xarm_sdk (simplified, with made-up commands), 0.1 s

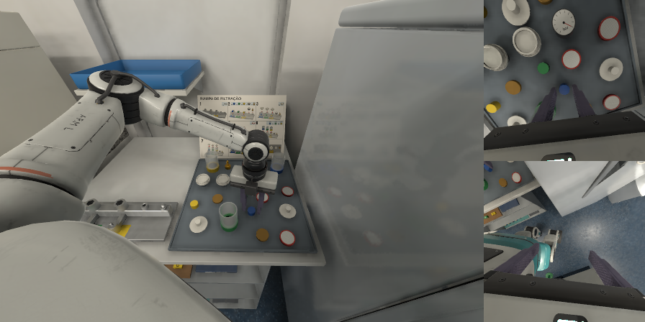R 161 -243 1179, 0 0 -100, 0 -100 0, 128. L 433 183 897, 0 0 -100, 29 -96 0, 40. Base. Head 31 40. Camera 143 44 1377, 65 40 -64, 52 -85 0
right.set_servo_cartesian([160.8, -243.2, 1179.0, -180.0, -0.1, -0.1])
right.set_gripper_position(850)
left.set_servo_cartesian([433.0, 182.8, 897.1, -179.9, 0.2, 17.0])
left.set_gripper_position(269)
base.move(0.0, 0.0, 0.0)
head.move(31.5, 40.1)

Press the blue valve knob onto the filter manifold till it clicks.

left.set_servo_cartesian([432.9, 182.9, 884.3, -180.0, 0.2, 16.9])
